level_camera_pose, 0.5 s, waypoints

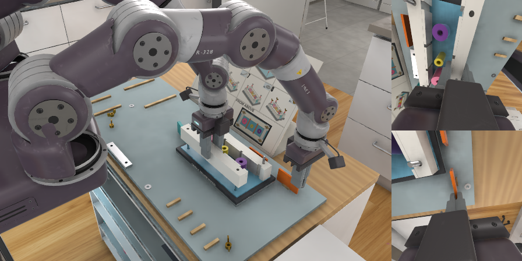R 255 630 621, 0 100 0, 80 0 60, 5. L 39 591 693, 0 100 0, -80 0 -61, 27. Base. Camera 687, 0 61 80, 100 0 0
R564657405500600500580500560005 L510648423500600500420500439027 B500500500

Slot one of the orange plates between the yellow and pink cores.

R564658405500600500580500560000 L510655423500600500420500439019
